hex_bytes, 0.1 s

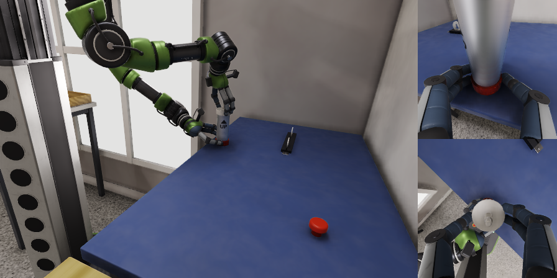R 64 223 890, 24 97 10, 46 -3 -89, 49, tips 0 -32 145, 12 33 146, -12 34 146. L 59 345 888, 93 34 -13, -17 10 -98, 48, tips 0 32 145, 12 -32 146, -12 -34 147. Base. Camera 366, 1 37 93, 100 -4 0

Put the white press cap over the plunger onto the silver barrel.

80C7F88057747EB9F6BAA80080080080080080080080080080080080087B7F67D1BD3800800800800800800800800800800800800
